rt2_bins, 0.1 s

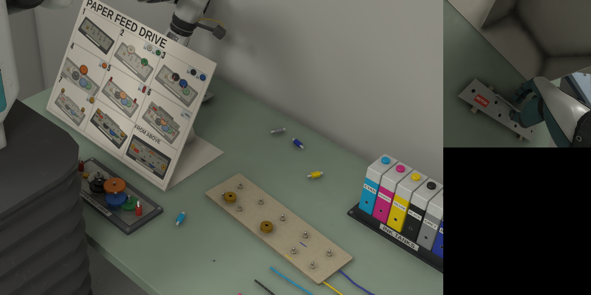R 128 -690 33, 17 -25 -95, 4 97 -25, 20, tips 15 29 124, 24 64 125, 7 65 125, -10 40 66, -21 39 60. Base. Camera -920 405 1042, 48 -61 -63, -76 -65 5

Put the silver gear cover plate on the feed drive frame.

0 128 128 128 128 128 128 203 128 128 128 128 128 128 128 128 128 128 128 128 128 128 128 128 128 128
